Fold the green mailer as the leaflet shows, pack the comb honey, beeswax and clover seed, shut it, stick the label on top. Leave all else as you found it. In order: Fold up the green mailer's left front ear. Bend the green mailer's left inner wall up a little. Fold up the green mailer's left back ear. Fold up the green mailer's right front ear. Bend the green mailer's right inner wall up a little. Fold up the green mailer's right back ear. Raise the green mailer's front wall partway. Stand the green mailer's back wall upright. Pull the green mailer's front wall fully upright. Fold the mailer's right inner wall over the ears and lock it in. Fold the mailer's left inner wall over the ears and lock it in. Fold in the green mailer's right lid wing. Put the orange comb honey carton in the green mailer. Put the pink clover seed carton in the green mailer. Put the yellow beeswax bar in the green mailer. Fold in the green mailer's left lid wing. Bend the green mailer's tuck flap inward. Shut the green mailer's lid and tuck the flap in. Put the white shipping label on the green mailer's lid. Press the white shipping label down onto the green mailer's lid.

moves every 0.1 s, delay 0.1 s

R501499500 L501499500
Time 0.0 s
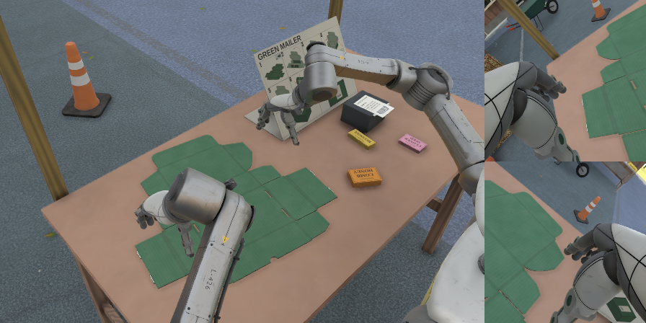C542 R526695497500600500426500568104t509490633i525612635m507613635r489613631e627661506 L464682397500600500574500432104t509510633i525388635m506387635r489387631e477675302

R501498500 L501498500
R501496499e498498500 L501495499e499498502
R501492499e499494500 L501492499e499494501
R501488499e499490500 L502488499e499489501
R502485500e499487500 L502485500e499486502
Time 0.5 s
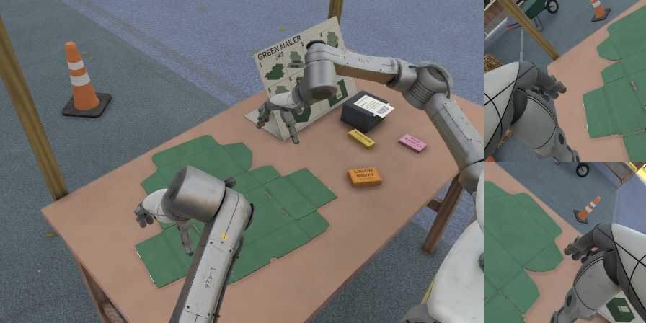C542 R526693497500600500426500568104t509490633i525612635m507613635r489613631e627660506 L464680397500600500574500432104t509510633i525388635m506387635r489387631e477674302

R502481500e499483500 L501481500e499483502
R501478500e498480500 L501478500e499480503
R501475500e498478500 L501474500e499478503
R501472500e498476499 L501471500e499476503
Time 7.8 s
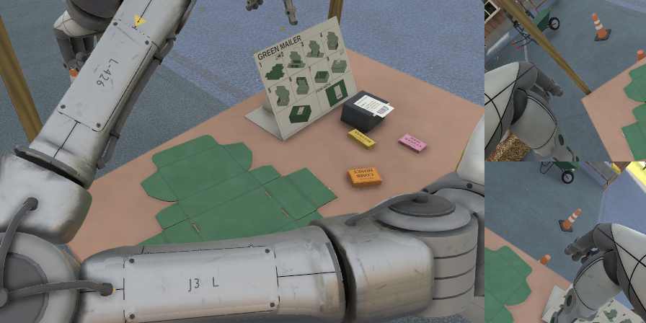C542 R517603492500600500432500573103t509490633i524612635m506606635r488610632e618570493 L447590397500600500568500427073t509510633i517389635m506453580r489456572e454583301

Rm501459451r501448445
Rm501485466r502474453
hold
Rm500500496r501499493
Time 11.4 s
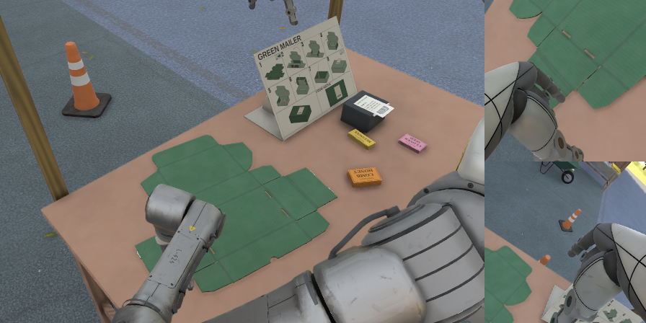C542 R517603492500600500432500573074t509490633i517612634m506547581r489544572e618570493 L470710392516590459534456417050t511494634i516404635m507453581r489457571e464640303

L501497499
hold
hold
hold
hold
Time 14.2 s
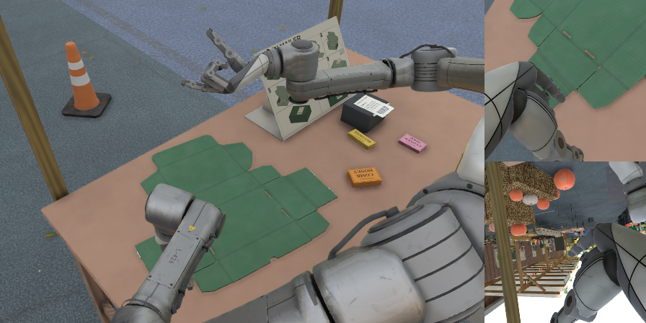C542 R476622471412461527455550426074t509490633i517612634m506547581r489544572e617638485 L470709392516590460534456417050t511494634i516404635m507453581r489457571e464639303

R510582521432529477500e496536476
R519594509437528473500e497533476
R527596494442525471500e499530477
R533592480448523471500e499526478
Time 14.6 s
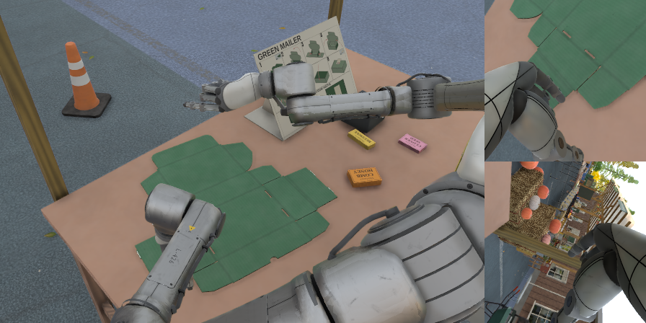C542 R479657482432538563430493429074t509490633i517612634m506547581r489544572e616652475 L470710392516590460534456417050t511494634i516404635m507453581r489457571e464639303

R536581470455519472500e500523480
R537568465462516473500e500519482
R535554464468512476500e499515484
R530540466473509479500e499511487
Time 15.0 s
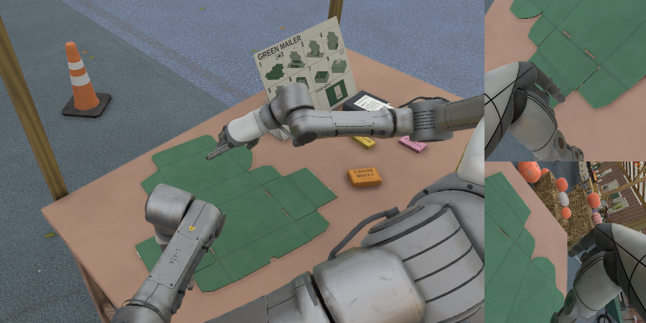C542 R495694470473591532409487460074t509490633i517612634m506547581r489544572e617663467 L470710392516590460534456417050t511494634i516404635m507453581r489457571e464640303

R525528470479507483500e498509490
R519518478486505488500e498506493
R512509487492502493500e498503496
R506503494496501496500e497500499 L501499500
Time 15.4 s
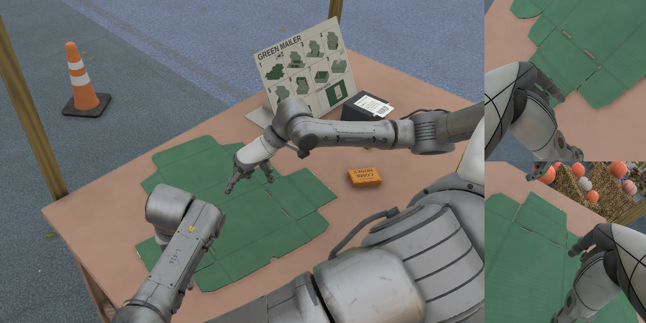C542 R507708456498600504404499472074t509490633i517612634m506547581r489544572e618668462 L470710392516590460534456417050t511494634i516404635m507453581r489457571e464640303

hold
R501499500500500500500
hold
hold
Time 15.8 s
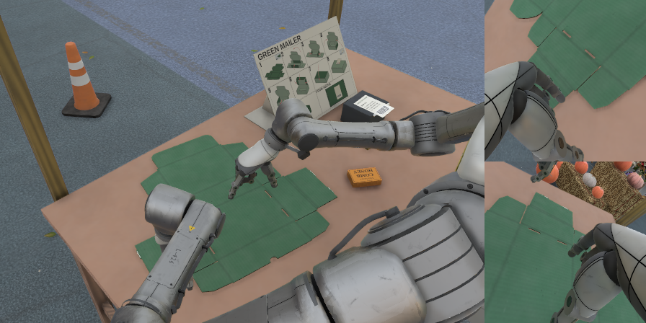C542 R508709455502600500404502473074t509490633i517612634m506547581r489544572e618668461 L469710392516590460534456417050t511494634i516404635m507453581r489457571e464640303

hold
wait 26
R500512499t500502501i499498501 L503513497503500502500
R499525499 L505528494507500503500
R499532498i500498501 L507535492509500503500
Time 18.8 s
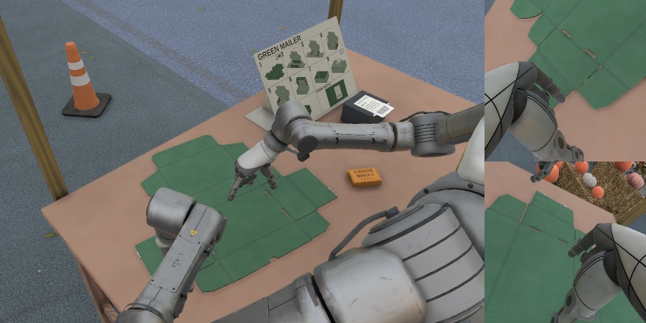C542 R508713455502600500404502473073t509491633i516612634m506547581r489544572e618668461 L470713391515591462534459415050t511494634i516404635m507453581r489457571e464641302

R499531498 L506532493508500503500
R500531498 L506528496505500503500
R500530499 L505522499
R500523500 L503513500501500501500
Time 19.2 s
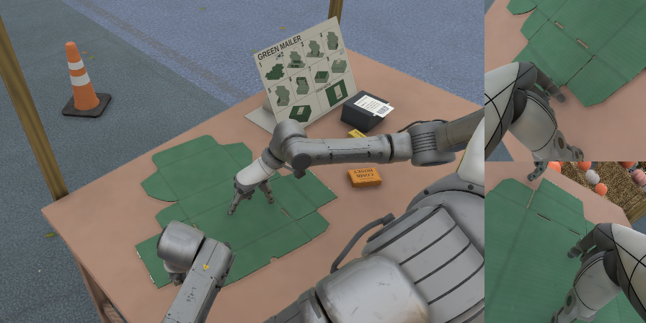C542 R507726454502600500404502473071t509492634i516610635m506547581r489544572e617671457 L472726389512595470535468412050t511494634i516404635m507453581r489457571e471649296

R501515500
R501511500
R501511500 L502504498499500499500i500496500
R502512500
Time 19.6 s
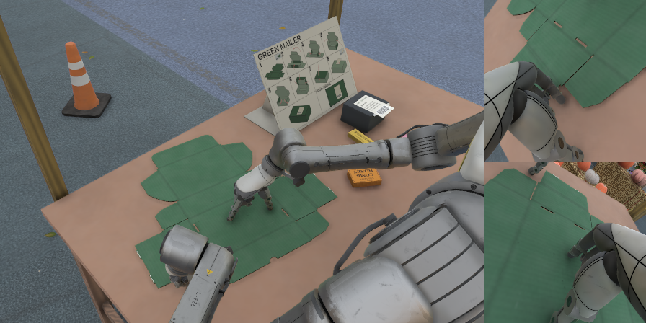C542 R506731454500600500404500473071t509491633i516610635m506547580r489544572e616673455 L472727390511595472536470412049t511494634i516406635m507453581r489457571e472650295

Li501497500
Li501496500
hold
Rt500502501 L502503500
R502511501i500501500 L505502502i502495501
Rt500503501 L509500504
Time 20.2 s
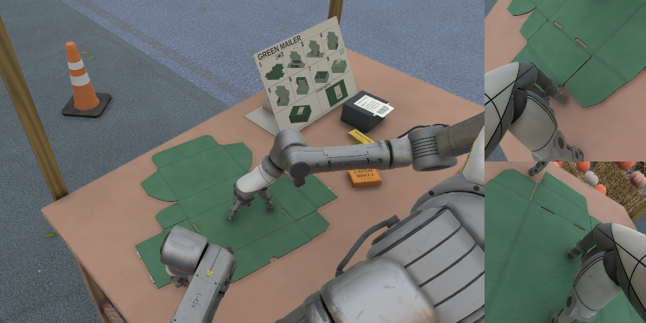C542 R506731454499600500404499473072t509490633i516610635m506547580r489544572e616673454 L472727390511596473536471411049t511494634i515406635m507453581r489457571e472651295

Ri500502499 L513500506i502494500
L512501506499500498500
Rt501504501i501503499 L507502504502501495500i502496499
Ri501504499 L502502501504501490500
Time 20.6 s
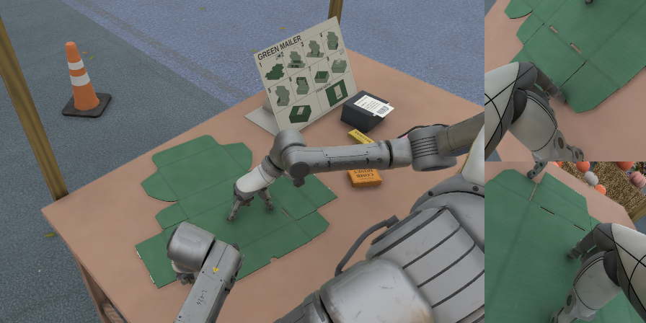C542 R506731454499600500404499473072t509490633i516608635m506547581r489544572e616673454 L475727391511595472536470412050t511494634i515403636m507453581r489457571e473652297

Rt501505502 L501502499506501487500i504496500
Rt501506502i501505499 L500502499507501487500i505496500
L500502499507501487500
Rt501506502 L500501500507501487500i506497501
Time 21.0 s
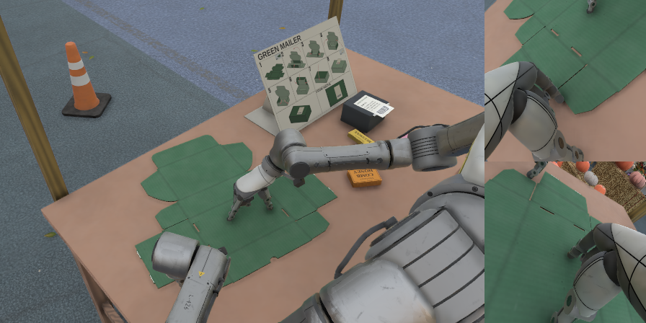C542 R506731454499600500404499473072t509490633i516609635m506547580r489544572e616673454 L475728391524595480532473409050t511494634i514403635m507453581r489457571e472650293

L503497501505501491500i506497501
Ri500504499 L505492503503501495500i507497501
R503510500t501506502 L508486505i507498500
Ri500505498 L511482506
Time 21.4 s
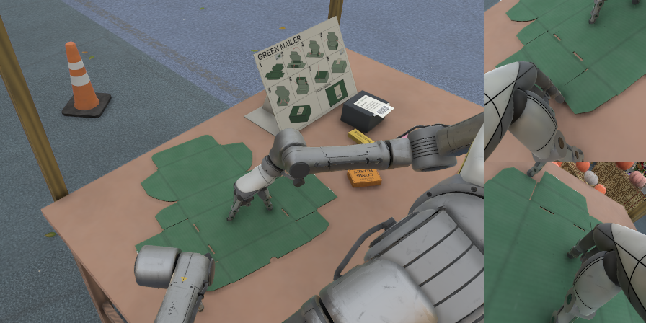C542 R506731454499600500404499473072t509490633i517610635m506547581r489544572e616673454 L474726391535593487530476408050t511494634i514403635m507453581r489457571e471647290

Rt501507502 L514478508i508497500
L518477510
L522478512500503497500
L525482514i507497501
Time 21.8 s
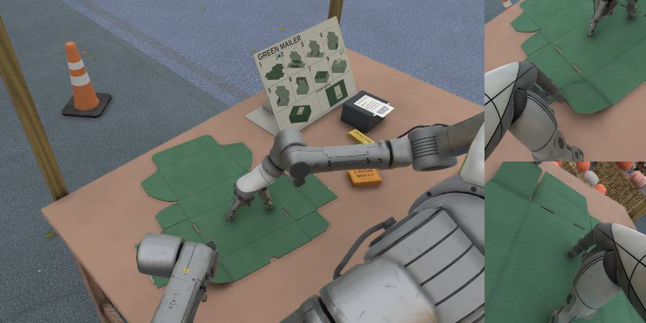C542 R506731454500600500404500473072t509491633i516611634m506547581r489544572e616673455 L477718393535593488531477408049t511494634i516404635m507453581r489457571e470645290

Ri500502500 L528487516
L527489517e498505516
L528495518498501501500i499500500
L529503518497501504500
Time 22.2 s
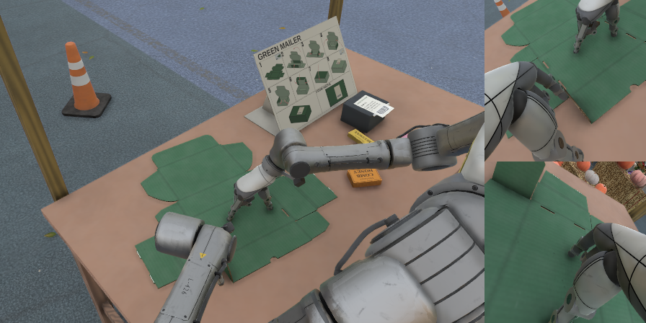C542 R506731454500600500404500473071t509492634i517612634m506547581r489544572e616673455 L487712399536592487529476407051t511494634i522401636m507453581r489457571e470646294

Ri500501499 L528513517496500507500i498501500
L525521515494500510500i498501500
Ri500500499 L521524513494500510500
L517522512494501509500i498501500
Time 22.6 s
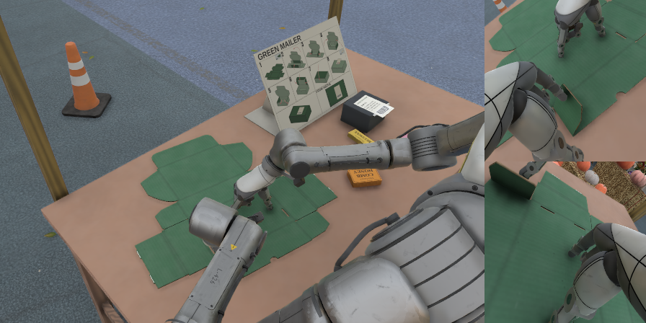C542 R506731454500600500404500473072t509492634i516612634m506547580r489544572e616673455 L498716405528594481531473409050t511494634i520403636m507453581r489457571e473655305

Ri500497501 L513520508496500506500i499501500
Ri500494502 L509517505498500504500i499501500
Rt501506501i500491503 L505511502i499500499
Ri500490503 L501501500i498500499
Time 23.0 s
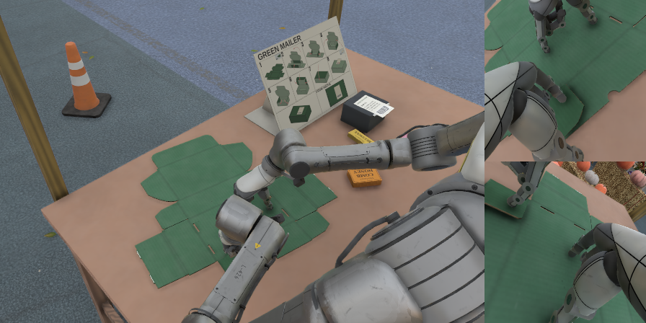C542 R506731454500600500404500473072t509491633i516612634m506547581r489544572e616673454 L503724409519595476534471411050t511494634i518404636m507453581r489457571e478662313

Ri501488503 L497487497500500498500
Ri501486503 L492470495501500497500i499499500
Rt501508502i501486503 L488460493501500496500
Rt501509502 L485459490501501497500
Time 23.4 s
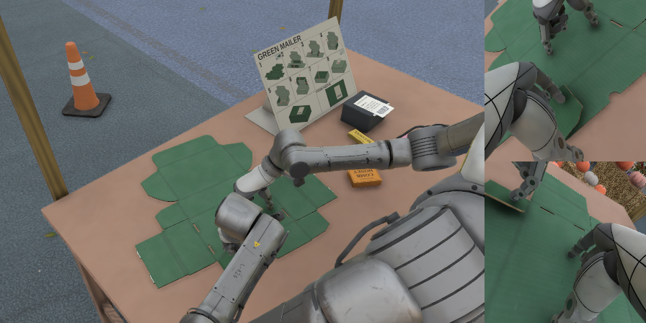C542 R506731454499600500404499473073t509489633i516610634m506547580r489544572e616673454 L502719408520595477533471410050t511494634i516404635m507453581r489457571e476660311

Rt501510503 L480462488
L474467488
Rt502511503 L463482494499500501500e483472493
L453497501497500503500
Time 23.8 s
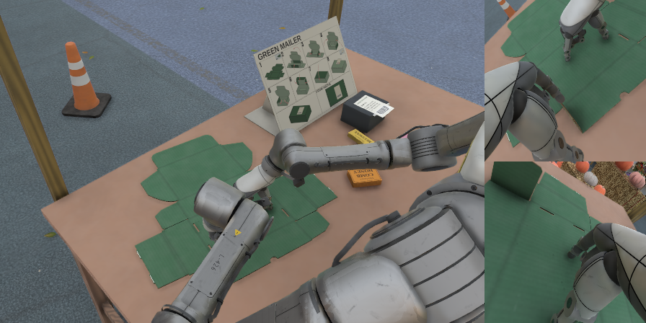C542 R506731454499600500404499473073t509490633i516609635m506547581r489544572e616673454 L494704403522595478532472410050t511494634i516404635m507453581r489457571e469649305

L448506504497500504500
Rt502511503 L448509503497500504500
L449512499498499504500
L449514497498500504500
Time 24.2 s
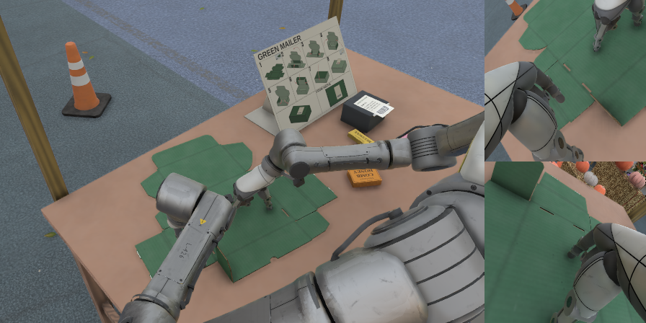C542 R506731454499600500404499473072t509490633i516610635m506547581r489544572e616673454 L473705404518595474533470411050t511494634i516404635m507453581r489457571e464642306

Rt502512503 L449516495499500503500
L450517495499500503500
L454519495499500503500
L460521496499500503500
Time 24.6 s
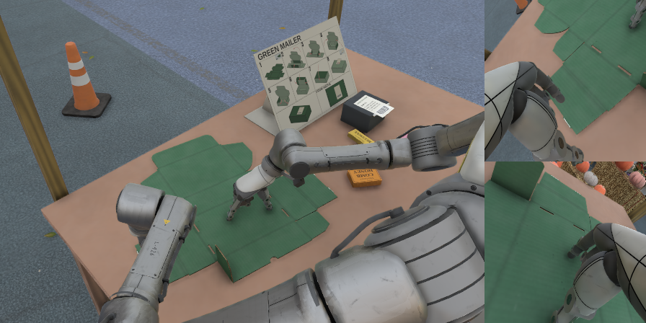C542 R506731454499600500404499473072t509491633i516610635m506547581r489544572e616673454 L452711402515595472534469411050t511494634i516404635m507453581r489457571e463639307

L473526496499500503500
Rt502512503 L487530498
L497530500
Rt502513503 L501524501
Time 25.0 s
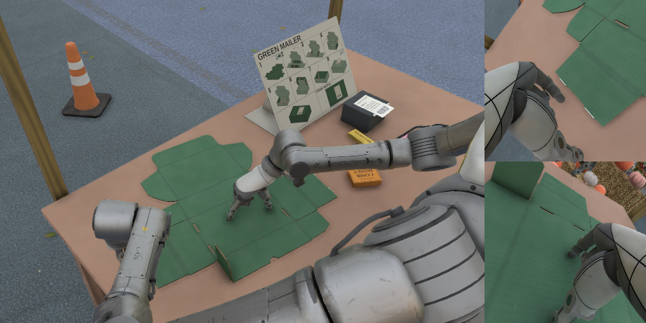C542 R506731454499600500404499473072t509491633i516610635m506547580r489544572e616673454 L439721400512595471535468412050t511494634i516404635m507453581r489457571e464642311

Ri501486503 L503514501
L502505501
hold
Li501498501
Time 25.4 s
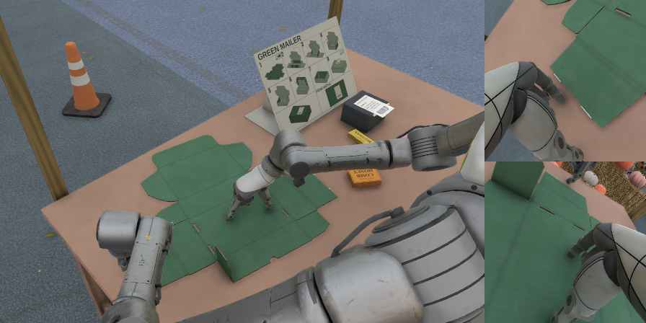C542 R506731454499600500404499473071t509491633i516610635m506547580r489544572e616673454 L439727401511595472535469412049t511494634i515405635m507453581r489457571e466645312

Rt502513503
L506502502
L510501504i502497500
L513501507i502496500
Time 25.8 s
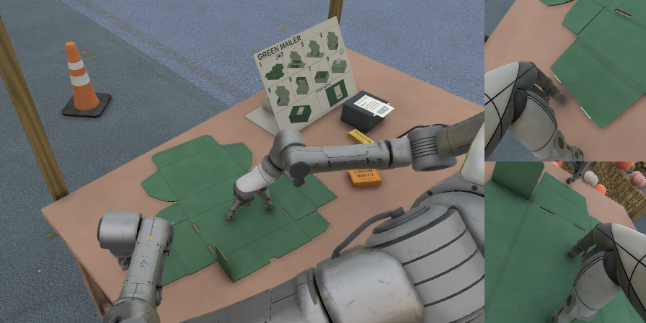C542 R506731454499600500404499473071t509491633i516610635m506547580r489544572e616673454 L440727401511595472536470412049t511494634i515406636m507453581r489457571e466645312

L513501507499500498500
L508502504502500494500
L502502500505500490500i502497499
Rt502514503 L500503499507501488500
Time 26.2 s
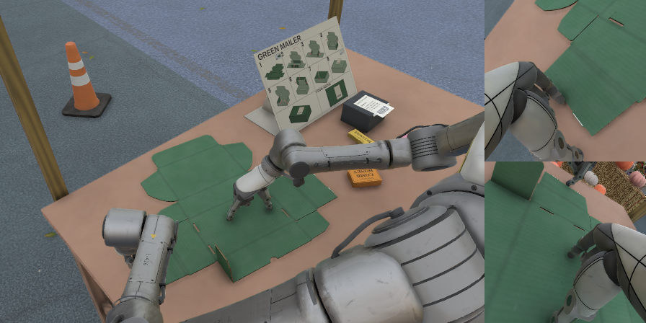C542 R506731454499600500404499473071t509491633i516610635m506547581r489544572e616673454 L443727403515595474535470411049t511494634i514405636m507453581r489457571e466646312

L500502499507501488500
L500502499507501487500i504496500
L501501500506501488500
L503497501505501491500e497496502
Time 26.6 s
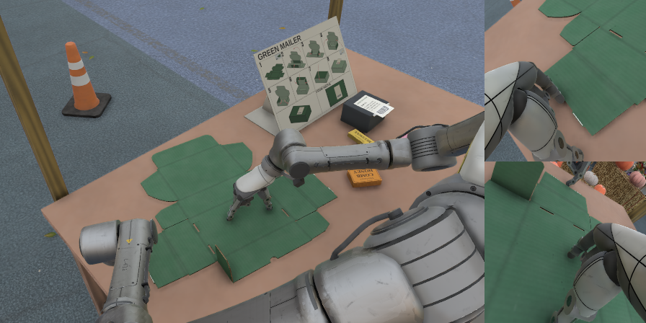C542 R506731454499600500404499473071t509491633i516609635m506547581r489544572e616673454 L442728402531594484530474408050t511494634i515404635m507453581r489457571e466645311

L505492503i505497501
L507485504501501497500i505497501
L510481506
L514478509i506497501
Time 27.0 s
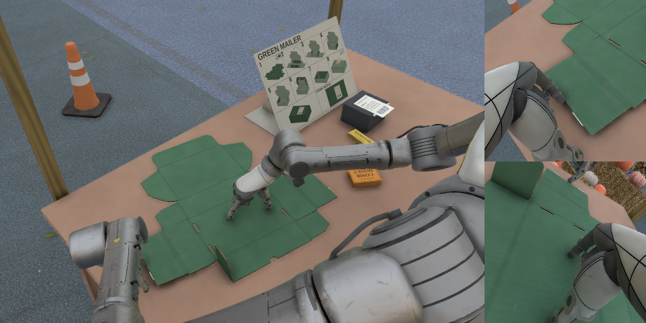C542 R506731454499600500404499473071t509492634i516609635m506547581r489544572e616673455 L442724402536592487530475408050t511494634i514404635m507453581r489457571e464643309

L517477511
L521477512i507496500
L523481513i507495500
L518489510i506495500
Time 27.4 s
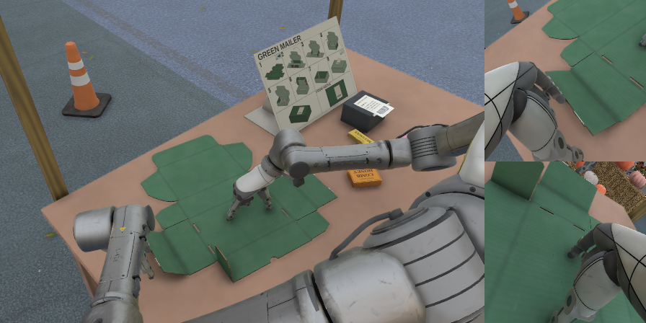C542 R506731454499600500404499473070t509492634i516609635m506547580r489544572e616673455 L447714405536593488530476408049t511494634i516405636m507453581r489457571e463640307

L508497504499502499500
Rt502513503 L494501496498502501500i503496500
L481499490497501503500i501498500
L473498487496500505500i499499500
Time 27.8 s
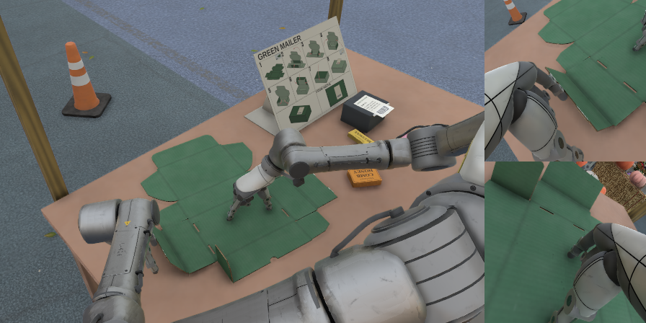C542 R506731454500600500404500473070t509492634i517610635m506547581r489544572e616673455 L447713405535593486529475407051t511494634i521402636m507453581r489457571e462639308

L471498490496500506500i498500499
L474499506496500507500i496502500
Rt502512503i500486503 L478500524496501507500i496503500
L484501539495501507500
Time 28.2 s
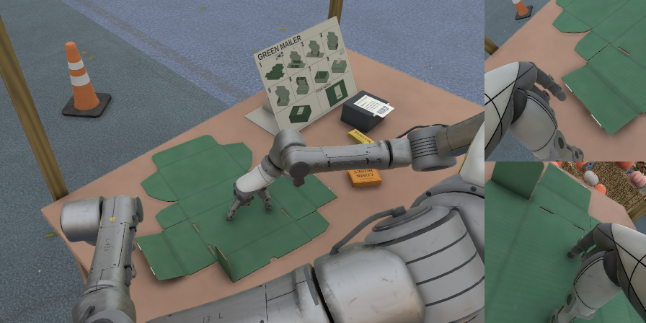C542 R506731454499600500404500473070t509492634i516610635m506547580r489544572e616673455 L435713404527594481531473409051t511494634i518402636m507453581r489457571e461636310

L489501546495500508500
L503503546495500508500
Rt502511503 L517505543496500508500
L528509539497500507500e511508535
